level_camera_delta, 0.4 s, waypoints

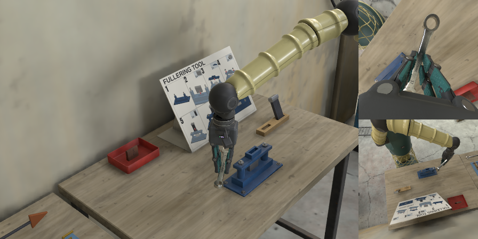R 93 839 1157, -1 100 0, -97 -1 23, 17. Base. Camera 988, -3 50 86, 100 5 0

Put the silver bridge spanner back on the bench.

R560500480500419499490 B500500500
